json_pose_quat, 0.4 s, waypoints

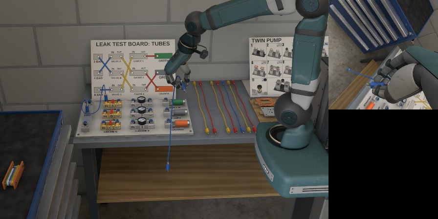R 385 -207 1147, -34 -21 -92, 94 -2 -34, 5, tips 16 36 124, 24 55 124, 6 58 125. Base. Camera 530 1036 1797, -6 -85 -52, -100 6 0
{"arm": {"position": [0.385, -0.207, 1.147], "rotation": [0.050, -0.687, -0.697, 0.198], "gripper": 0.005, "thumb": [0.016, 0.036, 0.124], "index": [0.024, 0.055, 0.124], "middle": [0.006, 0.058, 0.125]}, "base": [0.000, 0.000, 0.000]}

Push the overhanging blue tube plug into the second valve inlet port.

{"arm": {"position": [0.384, -0.207, 1.148], "rotation": [0.050, -0.687, -0.698, 0.197], "gripper": 0.000, "thumb": [0.016, 0.048, 0.120], "index": [0.022, 0.051, 0.123], "middle": [0.006, 0.050, 0.121]}, "base": [0.111, 0.000, -0.001]}
